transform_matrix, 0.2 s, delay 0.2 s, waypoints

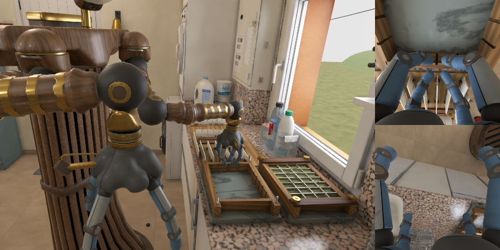R 615 -469 323, 0 0 -100, 0 100 0, 195, tips 0 -110 179, 109 0 179, 0 109 179, -109 0 179. L 596 309 92, -4 9 -100, -21 -97 -8, 31, tips 0 25 179, 25 1 178, -1 -25 178, -25 -2 178. Base. Camera 895 -788 697, -41 84 -35, 89 45 4
right matrix: -1.000 0.001 -0.001 0.615 0.001 1.000 0.001 -0.469 0.001 0.001 -1.000 0.323; gripper: 0.195; thumb: 0.000 -0.110 0.179; index: 0.109 0.000 0.179; middle: 0.000 0.109 0.179; ring: -0.109 0.000 0.179
left matrix: 0.977 -0.208 -0.043 0.596 -0.204 -0.975 0.090 0.309 -0.061 -0.079 -0.995 0.092; gripper: 0.031; thumb: 0.000 0.025 0.179; index: 0.025 0.001 0.178; middle: -0.001 -0.025 0.178; ring: -0.025 -0.002 0.178
base: 0.000 0.000 0.000

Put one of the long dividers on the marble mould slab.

right matrix: -1.000 0.001 0.000 0.615 0.001 1.000 0.000 -0.470 0.000 0.000 -1.000 0.323
left matrix: 0.977 -0.208 -0.044 0.597 -0.204 -0.975 0.090 0.309 -0.061 -0.079 -0.995 0.101; gripper: 0.037; thumb: 0.000 0.028 0.179; index: 0.028 0.000 0.179; middle: -0.001 -0.028 0.178; ring: -0.028 -0.001 0.178
